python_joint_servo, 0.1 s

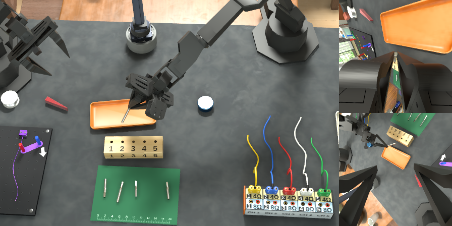R joints 39 -29 113 17 66 -169, 263 -233 279, 21 52 -83, 47 -80 -38, 66. L joints 57 27 86 36 36 24, 314 -55 100, 1 -66 -75, 18 74 -64, 5. Camera 1202 -11 1475, -53 4 -85, 13 99 -3
right.servo_j([0.686, -0.501, 1.979, 0.297, 1.143, -2.944])
right.gripper.move(0.066)
left.servo_j([1.001, 0.468, 1.499, 0.621, 0.632, 0.421])
left.gripper.move(0.005)

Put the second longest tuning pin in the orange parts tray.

left.servo_j([1.032, 0.467, 1.535, 0.603, 0.574, 0.186])
left.gripper.move(0.000)
